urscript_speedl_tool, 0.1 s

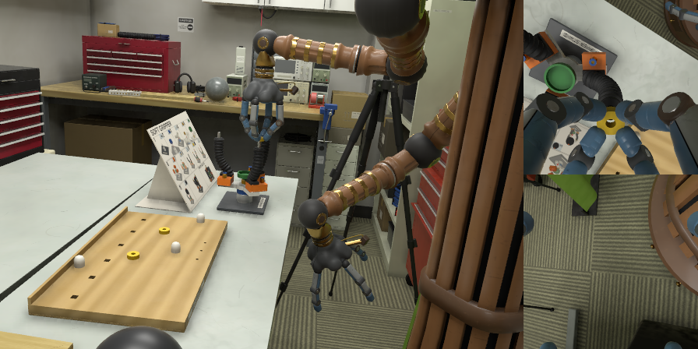R 290 691 1278, 42 85 30, -66 52 -54, 195, tips 0 -110 179, 109 0 179, 0 109 179, -109 0 179. L 16 299 1472, 0 100 0, 92 0 -38, 22, tips 0 21 178, 21 1 178, 0 -21 178, -21 0 178. Base. Camera 1311, 2 28 96, 100 -7 0

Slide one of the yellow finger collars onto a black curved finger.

speedl(in_tool([0.000, 0.000, 0.000, 0.00, 0.00, 0.00]), a=5) # right
rq_move(0) # right
set_thumb([0.000, 0.000, 0.000]) # right
set_index([0.000, 0.000, 0.000]) # right
set_middle([0.000, 0.000, 0.000]) # right
set_ring([0.000, 0.000, 0.000]) # right
speedl(in_tool([0.000, -0.002, 0.027, 0.00, 0.00, 0.00]), a=5) # left
rq_move(245) # left
set_thumb([0.000, 0.000, 0.000]) # left
set_index([0.000, 0.000, 0.000]) # left
set_middle([0.000, 0.000, 0.000]) # left
set_ring([0.000, 0.000, 0.000]) # left
set_base([0.000, 0.000, 0.00])
